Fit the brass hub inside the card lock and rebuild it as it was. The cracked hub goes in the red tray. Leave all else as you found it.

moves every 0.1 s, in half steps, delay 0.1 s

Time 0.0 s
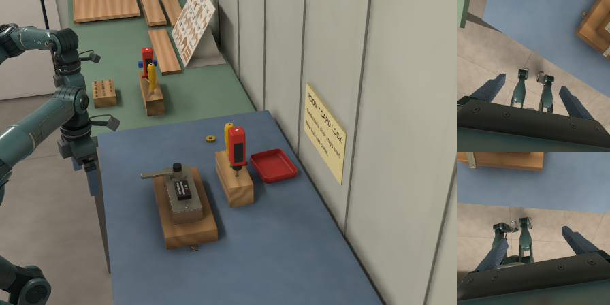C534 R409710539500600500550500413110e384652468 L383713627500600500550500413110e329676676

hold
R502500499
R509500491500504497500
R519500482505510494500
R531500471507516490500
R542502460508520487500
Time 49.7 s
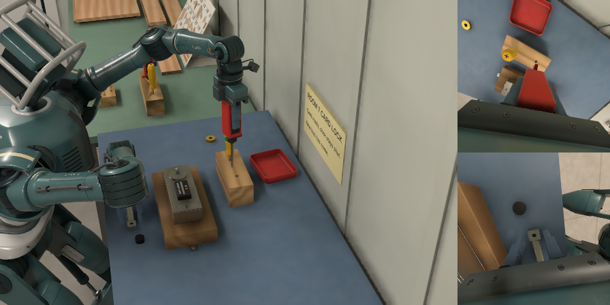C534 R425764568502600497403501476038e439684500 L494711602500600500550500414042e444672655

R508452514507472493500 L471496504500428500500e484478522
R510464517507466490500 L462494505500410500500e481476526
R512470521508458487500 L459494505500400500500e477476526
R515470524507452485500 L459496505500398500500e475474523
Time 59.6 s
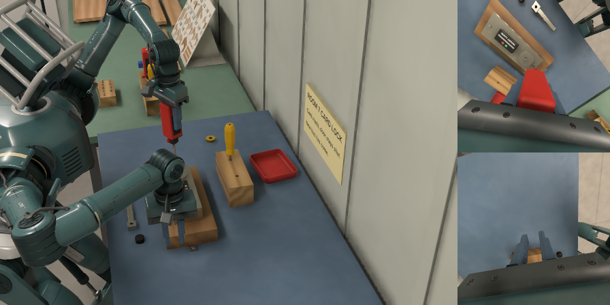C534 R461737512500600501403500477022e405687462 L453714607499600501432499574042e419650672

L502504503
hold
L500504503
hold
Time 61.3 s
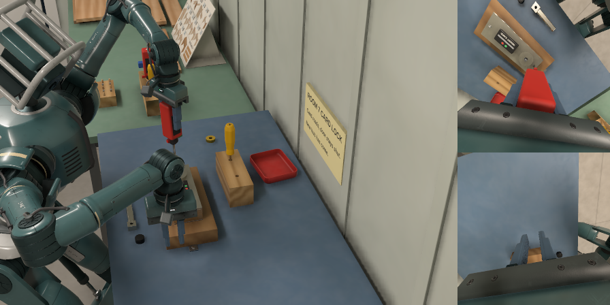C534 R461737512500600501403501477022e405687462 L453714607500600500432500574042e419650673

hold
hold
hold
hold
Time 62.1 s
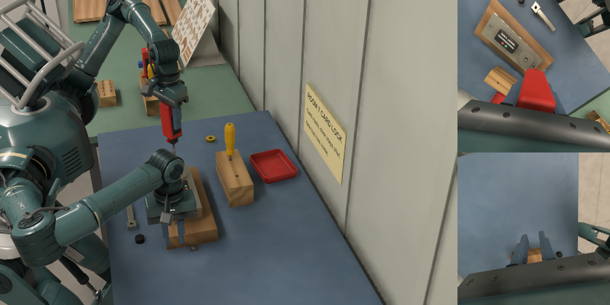C534 R461737512500600501403501477022e405687462 L453713607500600500432500574042e419650673

hold
L502512503
hold
hold
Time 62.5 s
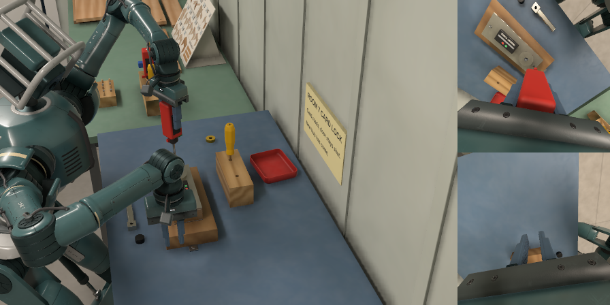C534 R461737512500600501403501477022e405687462 L453713607500600500432500574042e419650673

hold
hold
hold
L501512502
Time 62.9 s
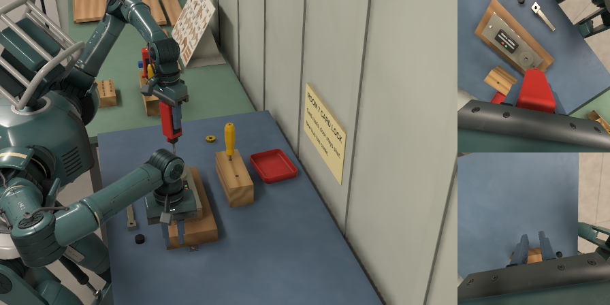C534 R461737512500600501403501477022e405687462 L453713607500600500432500574042e419650673

hold
hold
hold
hold
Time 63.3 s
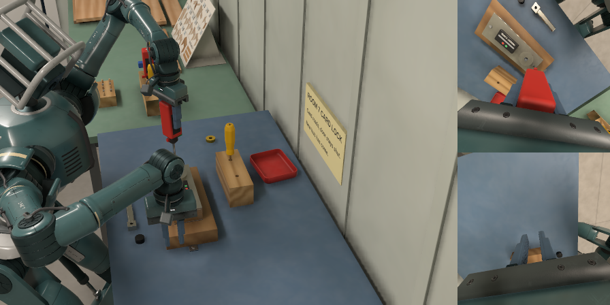C534 R461737512500600501403501477022e405687462 L453713607500600500432500574042e419650673

hold
L503512500
hold
hold
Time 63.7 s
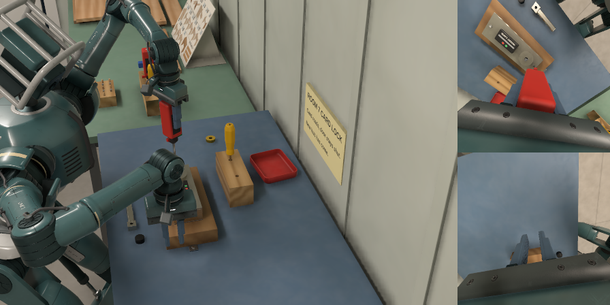C534 R461737512500600501403501477022e405687462 L453713607500600500432500573042e419650673

L501510502
hold
hold
hold
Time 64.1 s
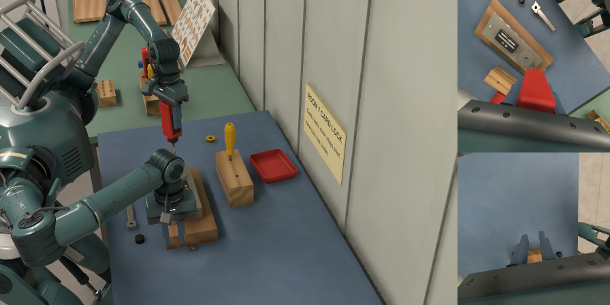C534 R461737512500600501403501477022e405687462 L453713607500600500432500573042e419650673

hold
L501500502
L501490502
L501474502
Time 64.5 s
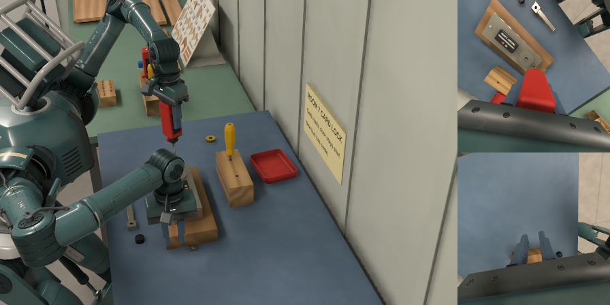C534 R461737512500600501403500477022e405687462 L453713607499600500432500573042e419650673

R500500500 L502462496
L506460471
L512464442
L518480416
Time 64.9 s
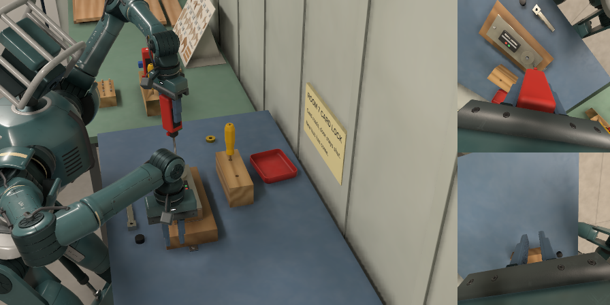C534 R461737512500600501403500477022e405687462 L454707605500600501432500573042e418648670

L522500403e528492406
L524510396500500500500
L524510396
L522512398
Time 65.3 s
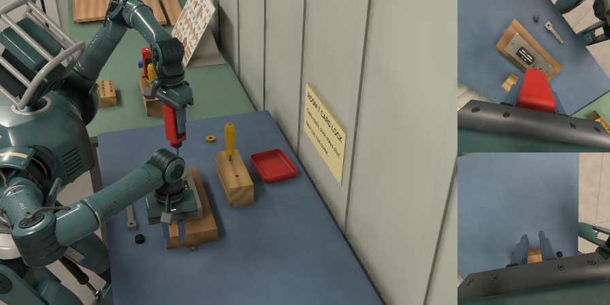C534 R461737512500600501403500477022e405687462 L458705588500600501432499573042e424647651

L521512406
L517508424
L511504447
L507502473
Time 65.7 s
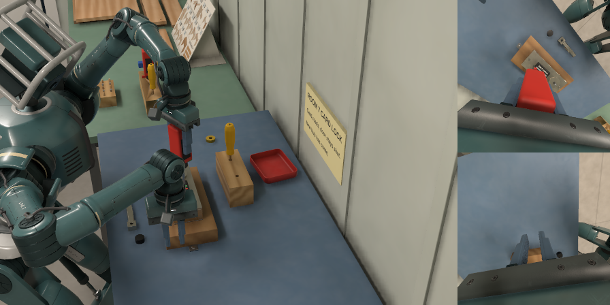C534 R461737512500600501403500477022e405687462 L463708565500600502432499573042e429652632

hold
hold
hold
hold
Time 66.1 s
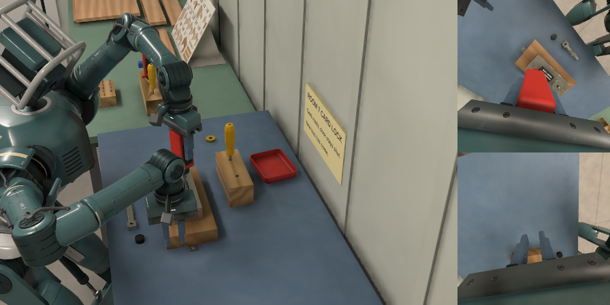C534 R461737512500600501403500477022e405687462 L464708562500600501432499573042e429653628

L500510500
L500522500
L502524499
L502518499
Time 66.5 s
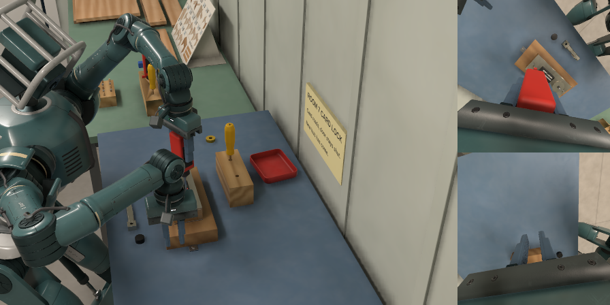C534 R461737512500600501403500477022e405687462 L464711562500600501432499573042e430653628

L499518498
L497516500
L498514501
hold
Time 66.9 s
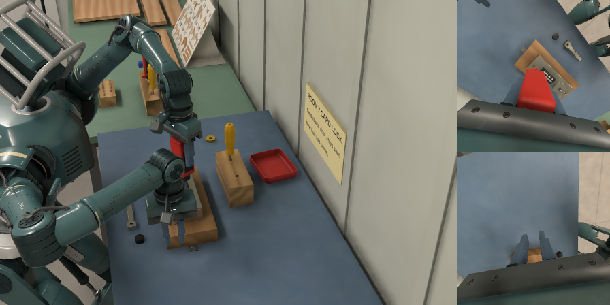C534 R461737512500600501403501477022e405687462 L464713562501600501432500573042e431654629

hold
L503512500
hold
hold
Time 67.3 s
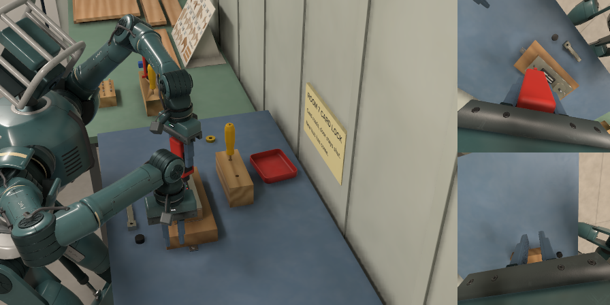C534 R461737512500600501403501477022e405687462 L464714562500600500432499574042e431654629

hold
hold
hold
L503512500
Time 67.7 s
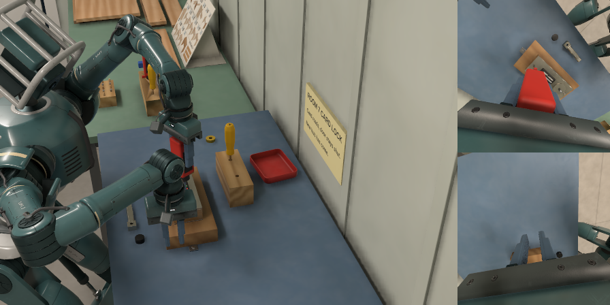C534 R461737512500600501403501477022e405687462 L464714562500600501432499573042e431654629

hold
hold
hold
L501508502
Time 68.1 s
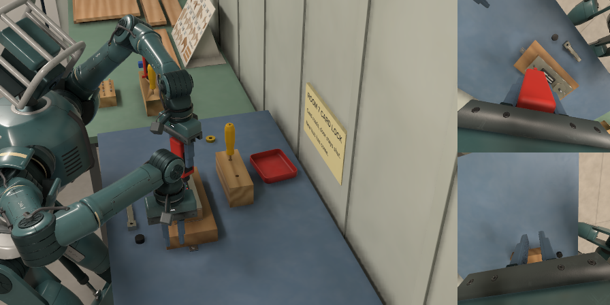C534 R461737512500600501403501477022e405687462 L464714562499600501432499573042e431654629

hold
hold
hold
hold
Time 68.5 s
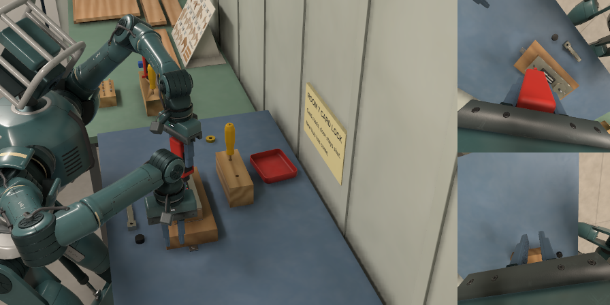C534 R461737512500600501403501477022e405687462 L464714562500600500432499574042e431654629

L504510502
L505510504
hold
L502510503
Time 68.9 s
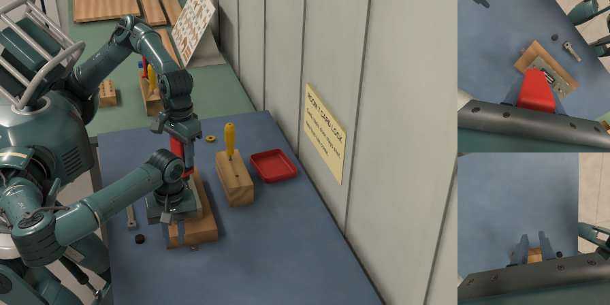C534 R461737512500600501403501477022e405687462 L464714562499600500432499574042e431654629

L500510503
L498510501
hold
L499512498
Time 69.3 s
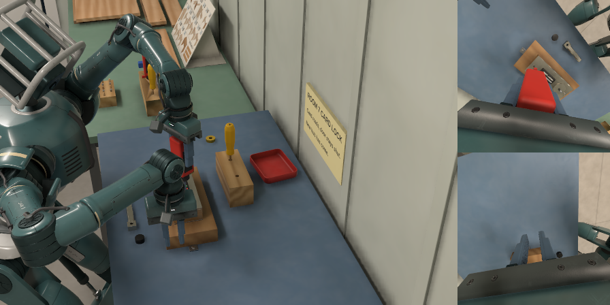C534 R461737512500600501403501477022e405687462 L464713562500600500432500574042e431654629

L500512497
L502512496
L503512498
L504512499
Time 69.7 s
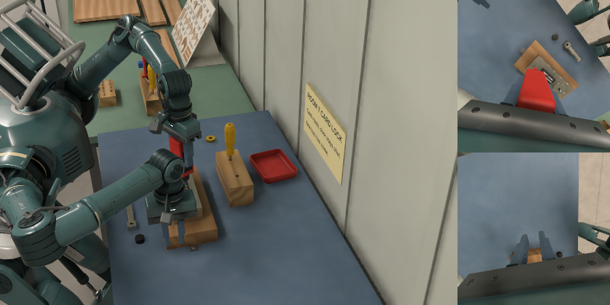C534 R461737512500600501403501477022e405687462 L464713561500600501432499574042e431654628

L506512501
hold
L503514500
L501514502
